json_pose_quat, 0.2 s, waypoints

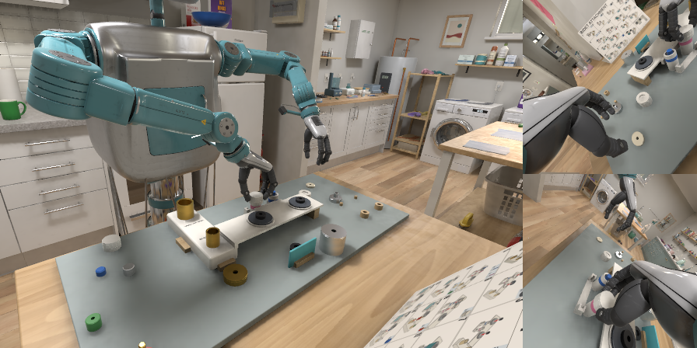R 422 45 89, 1 1 -100, 32 95 2, 30, tips 14 24 124, 24 68 126, 6 69 125. L 397 342 122, 2 -1 -100, -97 26 -2, 52, tips 15 -13 124, 24 -80 125, 6 -80 126. Base. Camera 898 -439 436, -63 67 -39, 71 70 5
{"right": {"position": [0.422, 0.045, 0.089], "rotation": [0.003, 0.164, 0.986, 0.008], "gripper": 0.030, "thumb": [0.014, 0.024, 0.124], "index": [0.024, 0.068, 0.126], "middle": [0.006, 0.069, 0.125]}, "left": {"position": [0.397, 0.342, 0.122], "rotation": [0.005, -0.609, 0.793, -0.007], "gripper": 0.052, "thumb": [0.015, -0.013, 0.124], "index": [0.024, -0.080, 0.125], "middle": [0.006, -0.080, 0.126]}, "base": [0.000, 0.000, 0.000]}

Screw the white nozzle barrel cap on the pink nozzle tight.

{"right": {"position": [0.423, 0.045, 0.089], "rotation": [0.001, 0.310, 0.951, 0.009], "gripper": 0.015, "thumb": [0.016, 0.034, 0.122], "index": [0.023, 0.062, 0.125], "middle": [0.006, 0.064, 0.124]}, "left": {"position": [0.396, 0.342, 0.122], "rotation": [0.008, -0.607, 0.794, -0.008], "gripper": 0.053, "thumb": [0.016, -0.013, 0.125]}}
